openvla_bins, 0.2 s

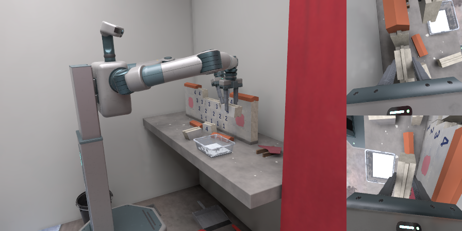R 334 -44 1547, 6 97 25, 91 -15 38, 49. L 353 -95 1789, 22 97 -14, -92 15 -37, 49. Base. Camera 592, -6 -97 -25

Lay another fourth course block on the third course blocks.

128 128 128 128 128 128 78 129 139 131 128 128 128 78 128 128 128
